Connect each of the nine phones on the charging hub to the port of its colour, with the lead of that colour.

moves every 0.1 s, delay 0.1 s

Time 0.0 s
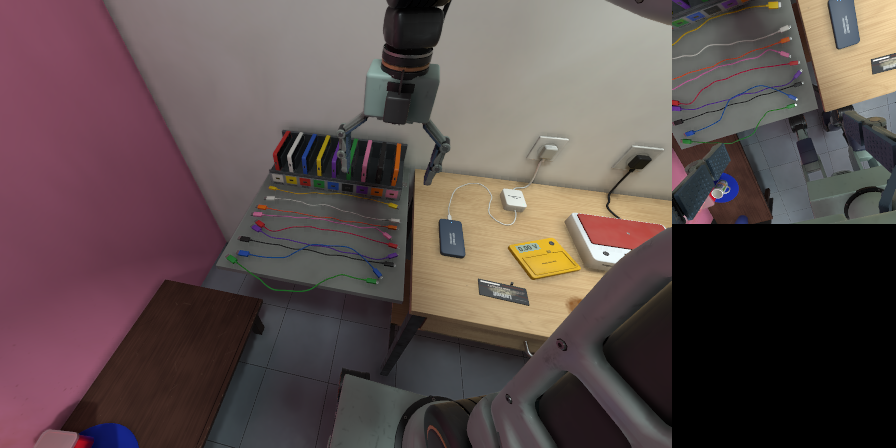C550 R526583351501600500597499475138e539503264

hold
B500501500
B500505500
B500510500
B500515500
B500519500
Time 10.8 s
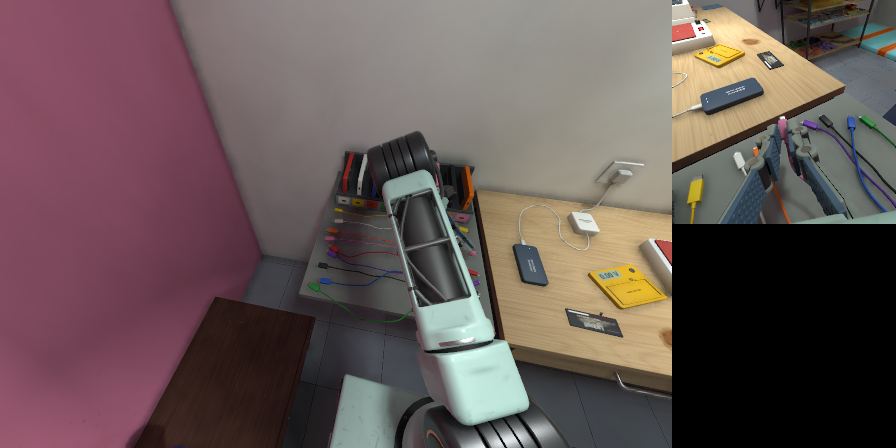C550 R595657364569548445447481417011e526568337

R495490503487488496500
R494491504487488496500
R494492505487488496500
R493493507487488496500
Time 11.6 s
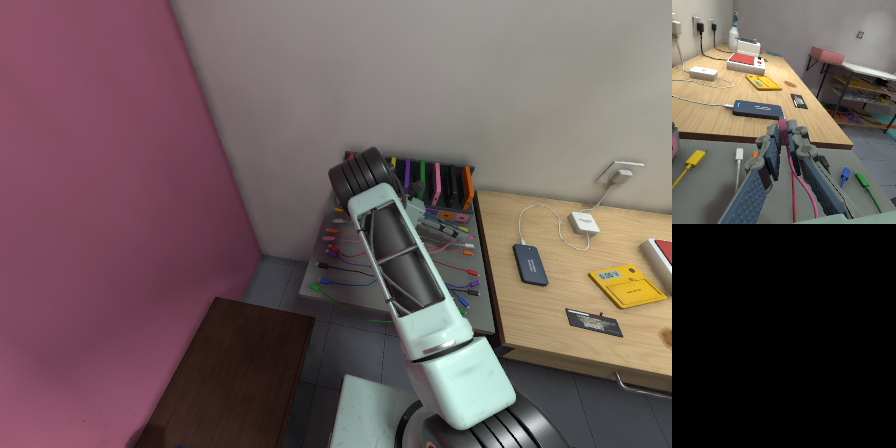C550 R589650369590520462475451416011e512574334

R492501509488488496500e489507497
R492501508487488496500e489507497
R492501509487488497500
R492501509488488497500
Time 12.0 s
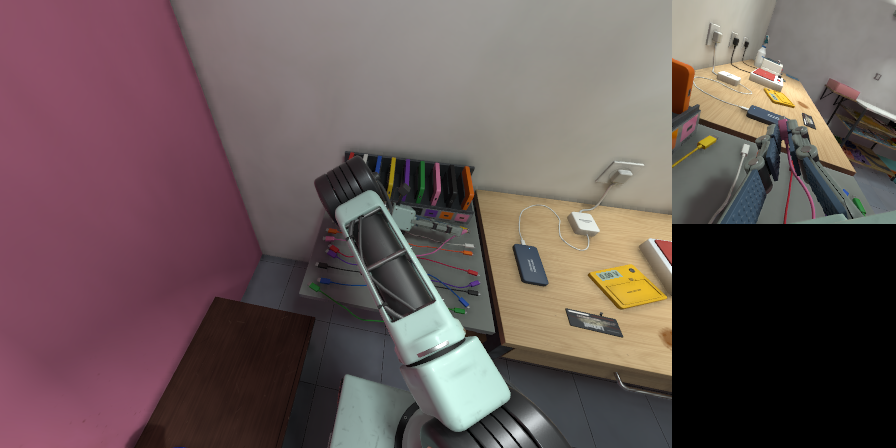C550 R585650374597507478488434425011e505578332

R492502509487488496500
R493502509487488496500
R493501509487488496500
R493500508488488497500
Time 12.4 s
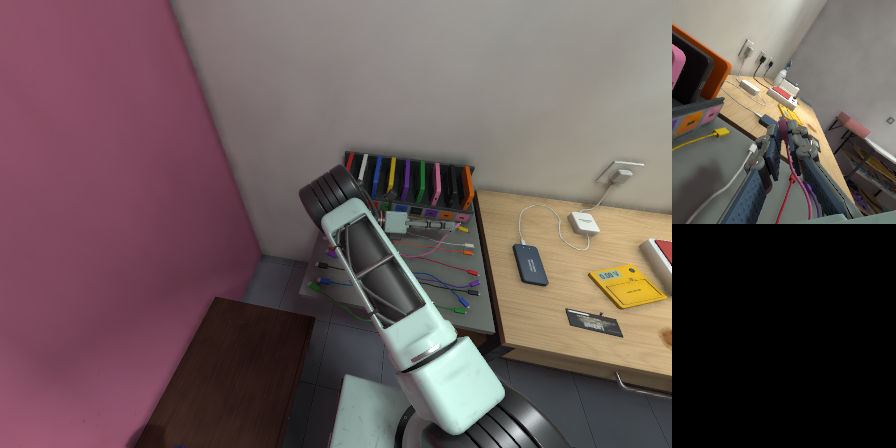C550 R582651377600500494496423437011e500580330

R493501508487488497500
R494501509487489497500
R494500509488489496500
R494500509488488496500
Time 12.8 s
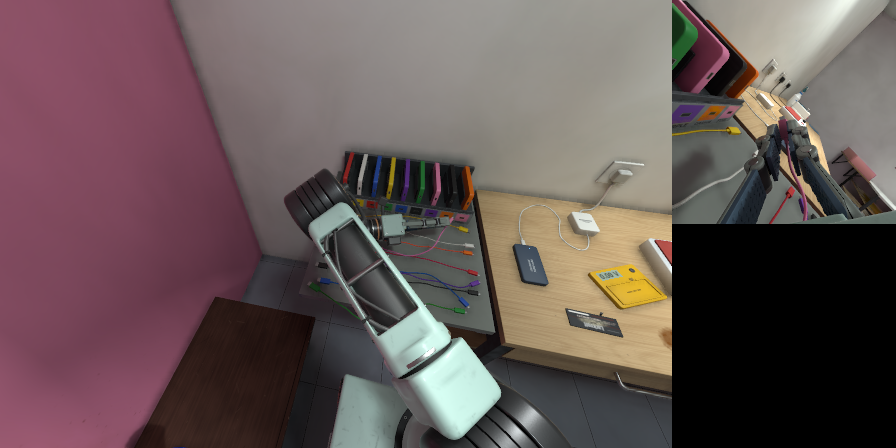C550 R579651382599495514502411455011e494580327

R494500510487488497500
R495500510487488497500
R495500510487488497500
R496500510487488496500
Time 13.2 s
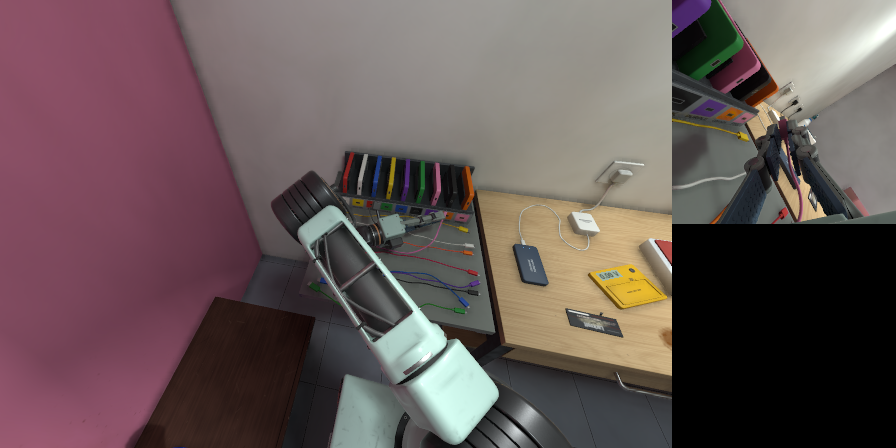C550 R577651386595495531504404472011e491578325

R496501510487488496500
R497503510488489497500
R500504510490490497500
R502506513492492498500
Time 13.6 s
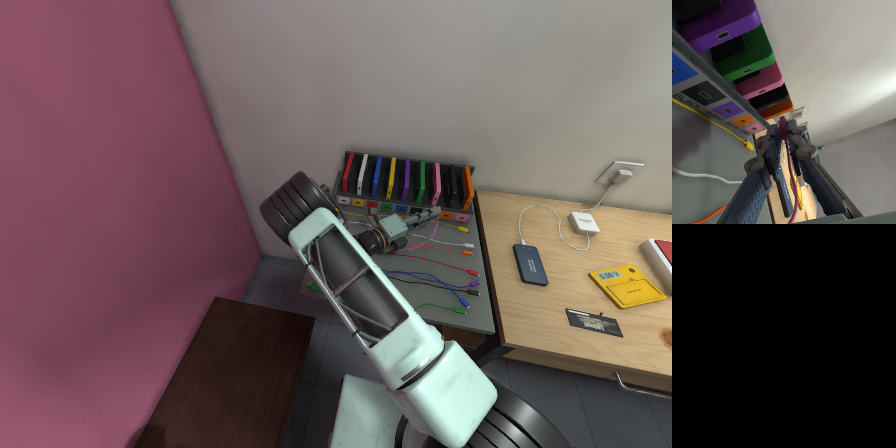C550 R575652391587498550502400494011e488576322

R503507515495496499500
R503506513
R502503506
hold
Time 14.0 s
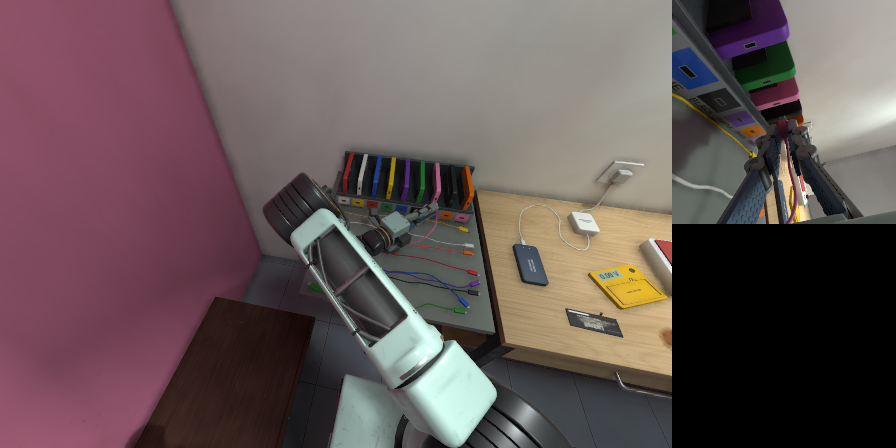C550 R576655396584500554500400500011e489578323

R500500500500499500500
hold
R500500500
R501500503
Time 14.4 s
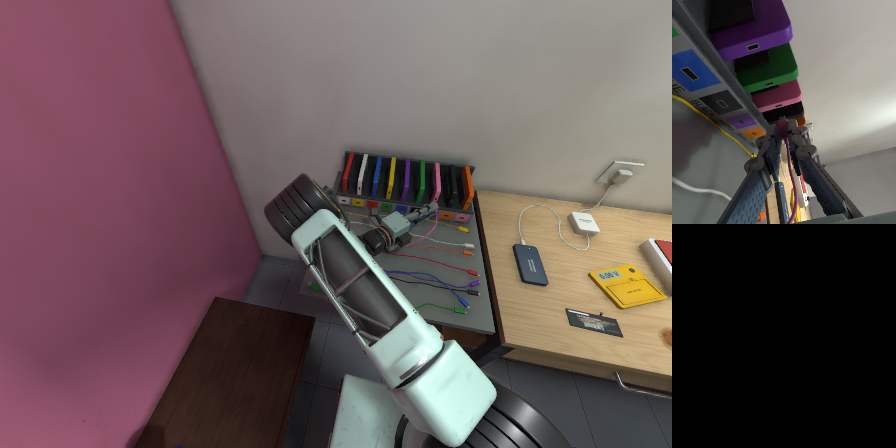C550 R576655396583500555500400500011e489579323

R501500508499500501500
R502500510499500502500
R501500509
R501501506
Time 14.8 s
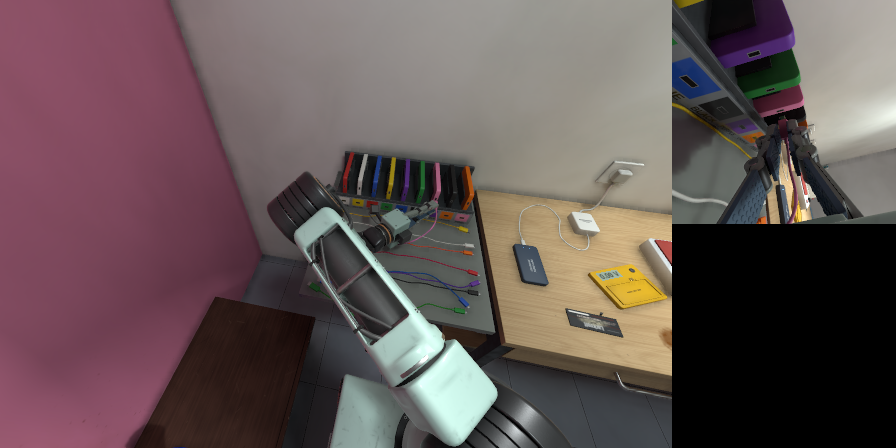C550 R577655399584502555502400501011e491578325

R501501504
R501500503
R501500504
R501500505
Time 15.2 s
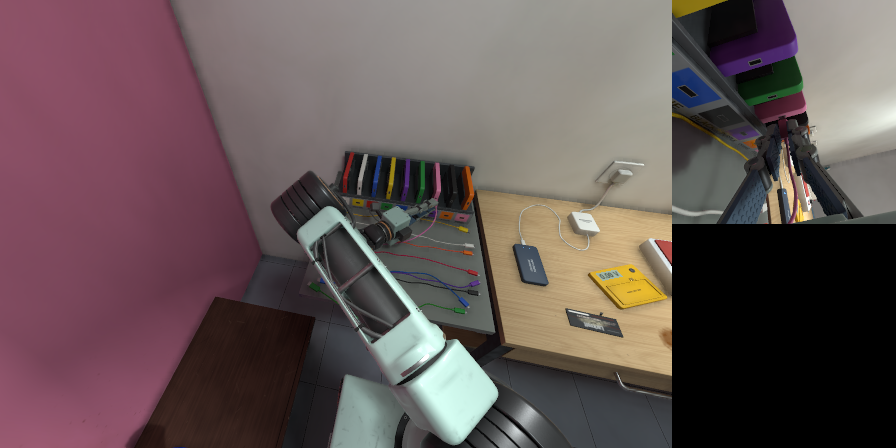C550 R577655401583502555502400501011e491579325

R501500506
R500500507500499500500
R500500507500498500500
R500500508
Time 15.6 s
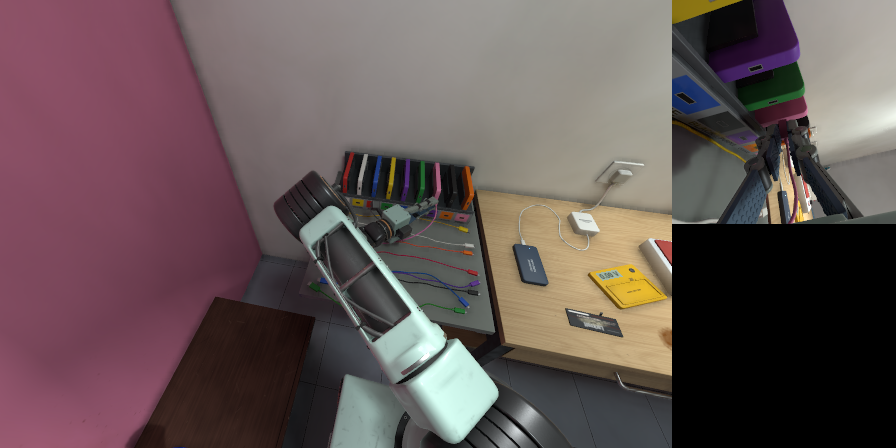C550 R578655403584502555502400501011e492579326

R500500508
hold
hold
R500500505500498500510
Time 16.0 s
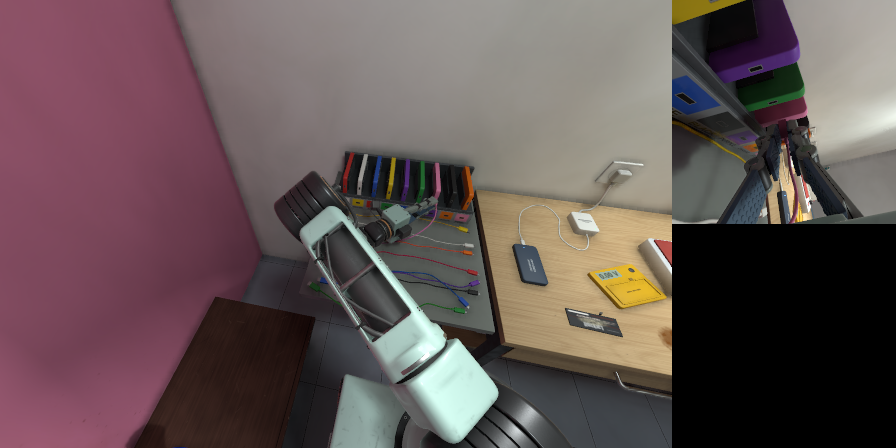C550 R578655403584502555501400501011e493579326

R500500503500499500508
R501500500500500500500
R499499495
R494499491500500500500
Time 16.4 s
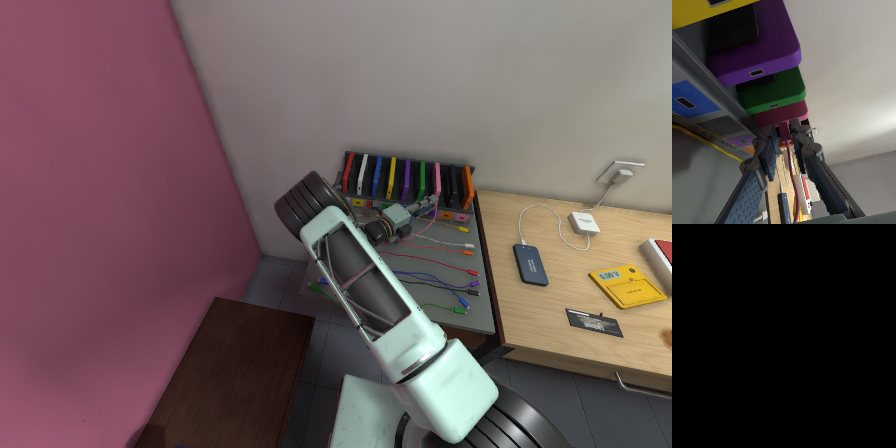C550 R578655403584502555501400501020e493579326

R489500486
R486500477501501500500
R487499470503503501500
R490498474507506504500
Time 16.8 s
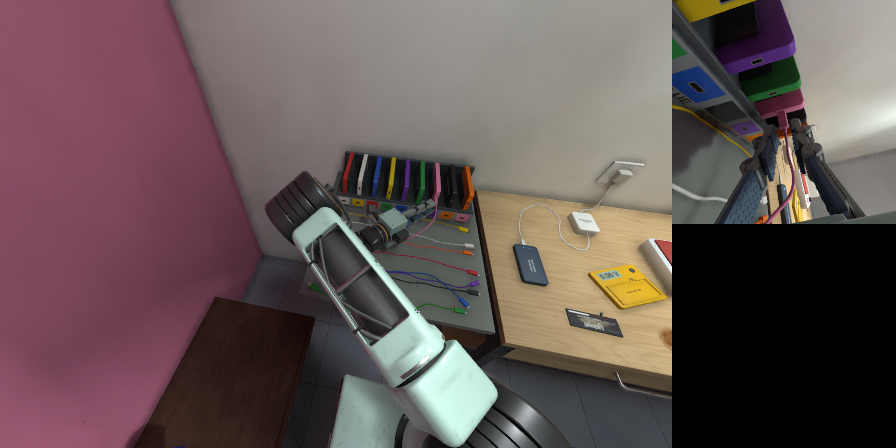C550 R574655397584502555502400500020e489577323

R493497481510509507500
R495495485512511508500
R495492487512511508500
R496490488512511508500
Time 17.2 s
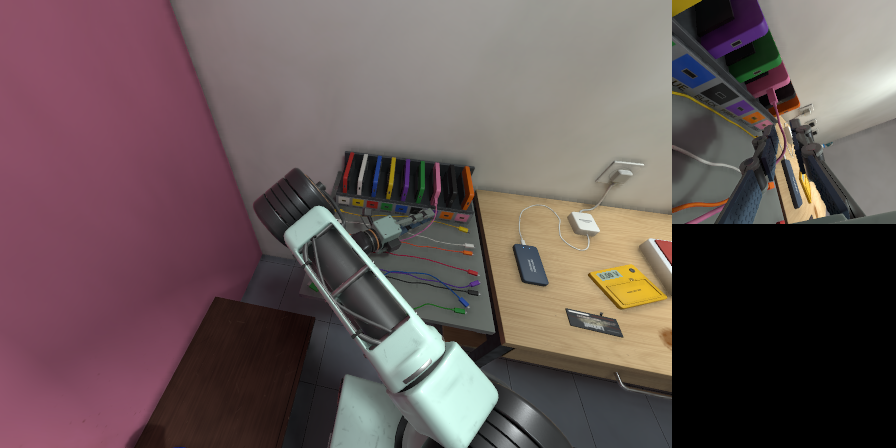C550 R570653387589502545510401486020e487573320

R498489489512511508500
R500489489512511508500
R503489490512511507500
R509492491512510507500
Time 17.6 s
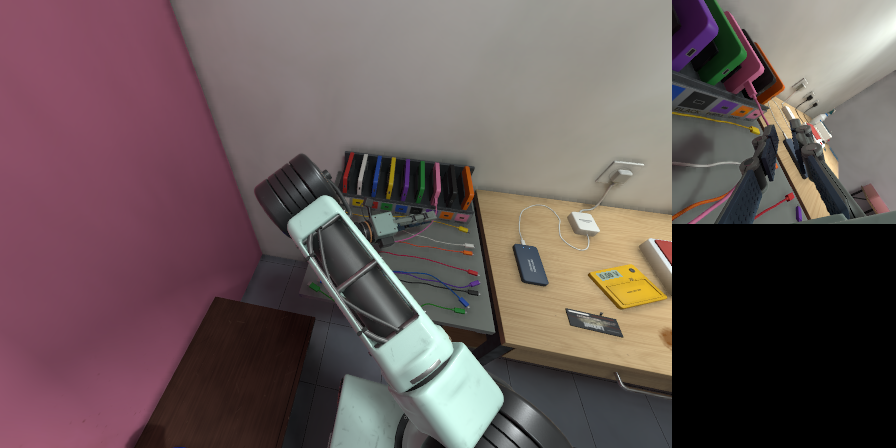C550 R569648382595507530518408466020e489566320

R514495492512510508500
R516497493512511508500
R516499495512511508500
R517500496512510508500
